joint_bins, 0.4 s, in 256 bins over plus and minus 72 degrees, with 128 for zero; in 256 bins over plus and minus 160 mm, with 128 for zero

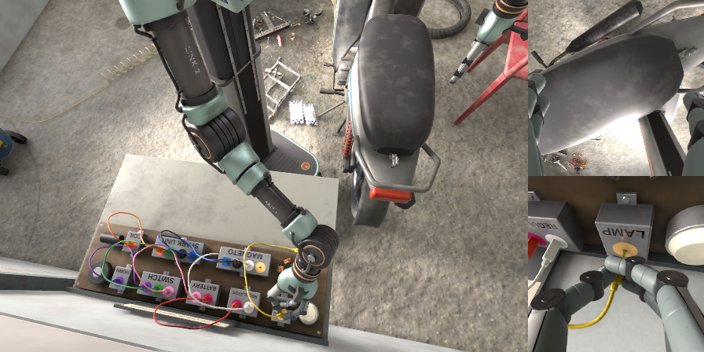R joints 15 12 61 -30 -73 -24, 500 -491 76, 7 -65 -76, 88 40 -27, 0, tips 0 -8 144, 12 -2 143, -12 12 147. L joints 18 16 94 16 -112 91, 502 326 221, 0 0 -100, 0 -100 0, 126, tips 0 75 145, 12 -74 147, -12 -74 147. Torso joints 917. Base. Camera 501 -447 844, -32 24 -91, 76 64 -10

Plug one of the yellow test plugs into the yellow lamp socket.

129 128 124 127 131 130 0 128 128 128 128 128 128 128 128 128 128 128 128 128 128 128 255 128 128 128 128 128 128 128 128 128 128 128 128 128
